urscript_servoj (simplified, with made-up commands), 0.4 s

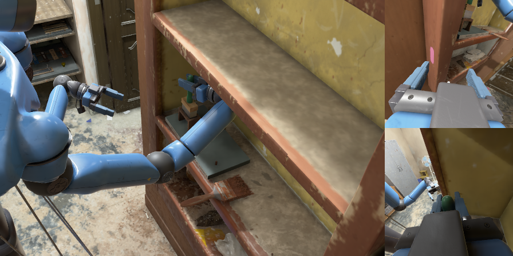R joints -10 52 66 85 -102 -63, 608 100 1375, -31 93 -18, 95 32 0, 29. L joints 55 -5 119 80 -102 -69, 417 326 1163, 72 -65 -24, -67 -75 0, 94. Torso joints 827. Base. Camera 54 -920 2235, 37 63 -68, 88 -47 4
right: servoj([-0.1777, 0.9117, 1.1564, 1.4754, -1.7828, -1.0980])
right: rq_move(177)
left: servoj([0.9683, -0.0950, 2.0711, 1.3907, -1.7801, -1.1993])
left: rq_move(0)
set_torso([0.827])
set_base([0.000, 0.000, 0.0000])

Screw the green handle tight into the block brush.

right: servoj([-0.2139, 0.6279, 1.7239, 1.0948, -1.3799, -0.6970])
right: rq_move(255)
left: servoj([0.9687, -0.0940, 2.0693, 1.3908, -1.7799, -1.2003])
set_base([0.000, 0.000, -0.0002])
